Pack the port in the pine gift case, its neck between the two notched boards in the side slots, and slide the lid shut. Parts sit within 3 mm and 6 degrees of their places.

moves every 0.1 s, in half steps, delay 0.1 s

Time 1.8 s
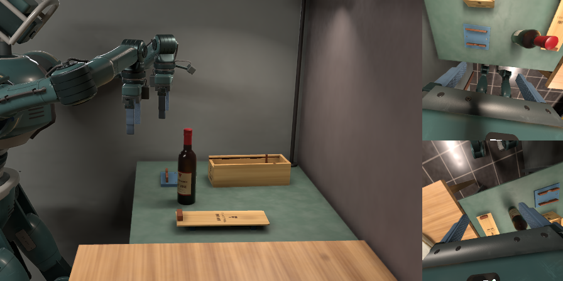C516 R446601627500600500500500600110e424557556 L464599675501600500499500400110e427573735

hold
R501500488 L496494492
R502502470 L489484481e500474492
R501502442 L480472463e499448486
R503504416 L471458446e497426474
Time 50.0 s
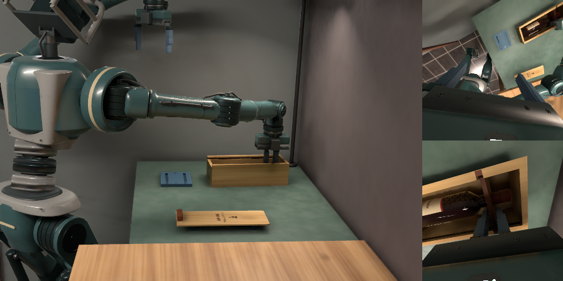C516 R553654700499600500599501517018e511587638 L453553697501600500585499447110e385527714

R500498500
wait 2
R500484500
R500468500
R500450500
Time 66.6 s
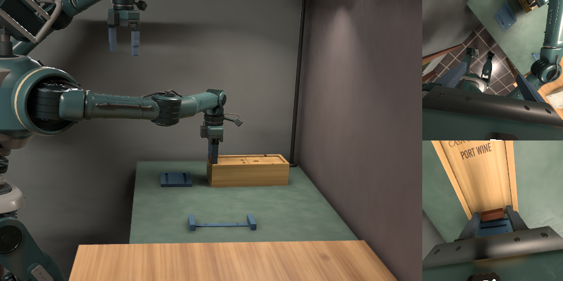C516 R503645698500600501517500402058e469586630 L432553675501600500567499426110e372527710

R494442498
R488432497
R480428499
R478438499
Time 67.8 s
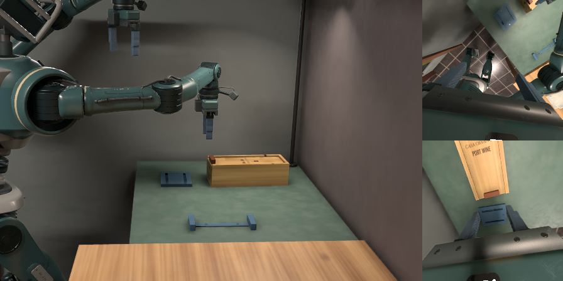C516 R498623697500600501517500402058e470576627 L432553675501600500567499426110e372527710

hold
hold
hold
hold
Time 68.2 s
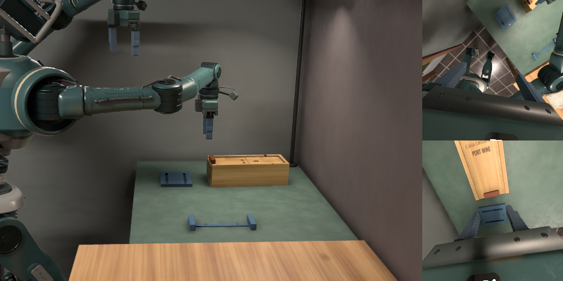C516 R498623697500600501517500402058e470576627 L432553675501600500567499426110e372527710

done
